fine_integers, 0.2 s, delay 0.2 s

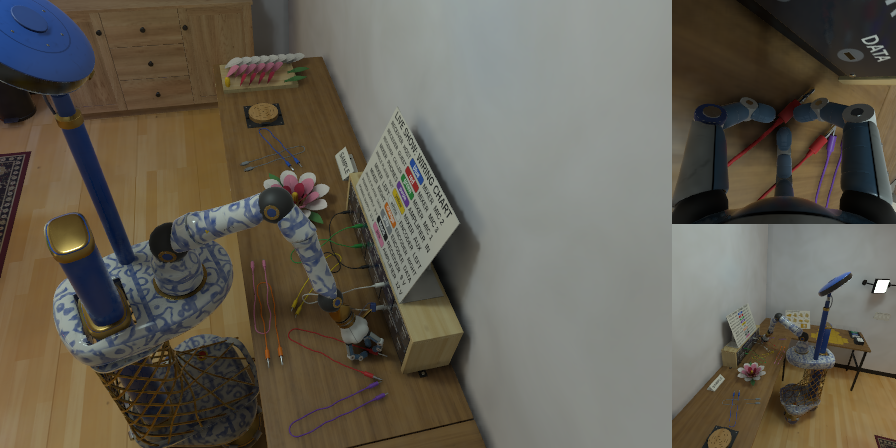R 490 -434 8, 37 -44 -82, -41 -87 28, 23, tips 0 -19 132, 17 10 133, -17 10 133. Base. Camera -65 -997 1430, 38 56 -74, 86 -52 5
48966,-43354,824,26374,-4870,6458,2327,0,-1934,13222,1724,1010,13263,-1687,994,13266,0,0,0

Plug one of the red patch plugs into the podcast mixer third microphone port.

48965,-43380,341,26362,-4868,6458,1014,0,-1463,13258,1050,605,13264,-1020,591,13252,-3,-2,-2
